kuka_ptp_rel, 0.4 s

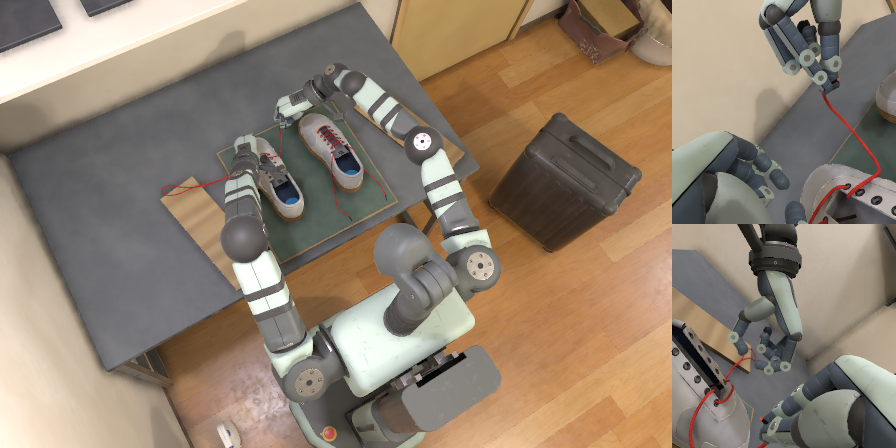R joints 100 17 68 39 29 -57 -105, 657 -66 921, 3 30 -95, 22 93 30, 0, tips 10 35 106, 14 43 105, 5 37 57, -8 35 50. L joints 129 -2 17 88 -2 5 -5, 637 31 888, 13 -21 -97, -95 26 -18, 6, tips 15 -26 90, 15 -53 92, 5 -36 62, -8 -33 56. Torso joints 639. Base. Camera -30 280 2260, 27 -23 -94, -51 -86 6

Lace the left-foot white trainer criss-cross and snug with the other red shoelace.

R: PTP_REL {A1 -0.06, A2 -0.20, A3 -0.11, A4 -0.31, A5 -0.07, A6 -0.15, A7 0.06}
L: PTP_REL {A1 4.55, A2 -7.30, A3 2.91, A4 -1.03, A5 11.51, A6 -5.76, A7 8.60}
L: GRIP(6.3)
